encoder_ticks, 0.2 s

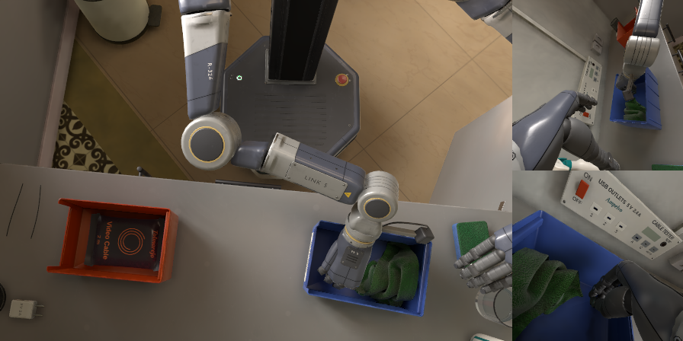R joints -9 67 -80 62 23 -85 92, 581 77 58, 9 0 -100, 94 -33 9, 0, tips 15 42 124, 22 52 126, 4 50 125, -12 51 121, -28 53 109. L joints 54 74 -45 84 87 -92 -44, 540 272 288, 23 0 -97, -44 89 -10, 96, tips 15 12 123, 21 -106 124, 4 -106 125, -13 -107 122, -28 -104 102. Torso joints 559. Camera 562 -104 1067, -18 -1 -98, -2 100 0
1950,2812,1139,2750,2310,1076,3092,0,15,42,124,22,52,126,4,50,125,-12,51,121,-28,53,109,2657,2889,1534,3001,3042,1006,1543,96,15,12,123,21,-106,124,4,-106,125,-13,-107,122,-28,-104,102,559

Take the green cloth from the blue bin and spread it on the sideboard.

1947,2812,1142,2747,2310,1072,3098,0,15,45,123,22,51,125,4,51,125,-13,52,121,-28,54,109,2657,2889,1534,3001,3042,1006,1543,96,15,7,124,21,-101,125,4,-101,125,-13,-102,122,-28,-101,104,559
